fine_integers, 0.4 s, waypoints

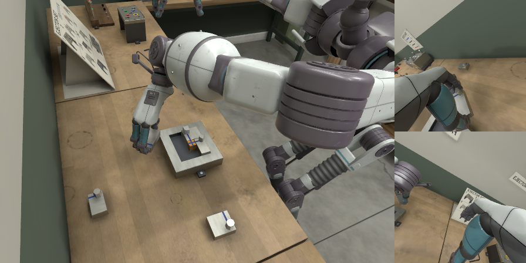R 626 -243 1197, 0 0 -100, 100 0 0, 119, tips 21 -14 152, 30 130 154, 6 130 155. L 766 102 963, 0 -2 -100, -45 -89 2, 69, tips 21 -14 153, 34 -104 155, 9 -104 155. Base. Camera 767 656 1559, -18 -67 -72, -98 19 7
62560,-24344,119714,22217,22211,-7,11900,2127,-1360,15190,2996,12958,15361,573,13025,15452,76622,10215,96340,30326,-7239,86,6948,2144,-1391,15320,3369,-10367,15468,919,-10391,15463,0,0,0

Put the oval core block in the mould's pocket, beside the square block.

62509,-24351,119747,22214,22207,5,11900,2124,-1353,15192,2996,12954,15362,572,13023,15453,69554,9914,96588,31187,1224,66,5477,2280,-4248,14902,3267,-9007,15377,816,-8921,15226,11,-2,0
